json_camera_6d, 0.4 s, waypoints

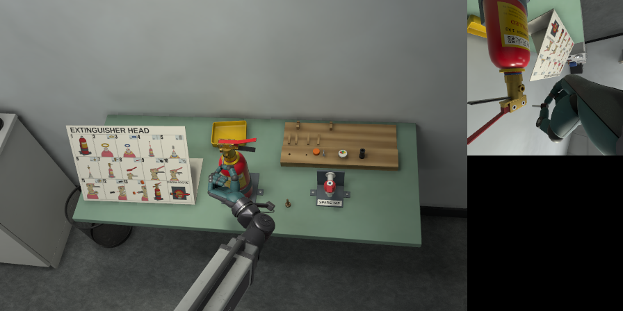R -38 25 1495, -18 -98 6, -76 18 63, 0, tips 17 36 104, 19 58 104, 7 32 69, -8 29 65, -17 31 57. Base. Camera 1557, -15 -54 -83
{"arm": {"position": [-0.038, 0.025, 1.495], "rotation": [0.629, -0.071, 0.774, -0.756, 0.177, 0.630], "gripper": 0.000, "thumb": [0.017, 0.036, 0.104], "index": [0.019, 0.058, 0.104], "middle": [0.007, 0.032, 0.069], "ring": [-0.008, 0.029, 0.065], "little": [-0.017, 0.031, 0.057]}, "base": [0.000, 0.000, 0.000]}

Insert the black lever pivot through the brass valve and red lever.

{"arm": {"position": [-0.045, -0.001, 1.505], "rotation": [0.379, 0.040, 0.925, -0.922, 0.097, 0.374], "gripper": 0.000, "thumb": [0.018, 0.043, 0.100], "index": [0.020, 0.050, 0.099], "middle": [0.007, 0.032, 0.069], "ring": [-0.008, 0.028, 0.064], "little": [-0.016, 0.031, 0.057]}, "base": [0.000, 0.000, 0.000]}
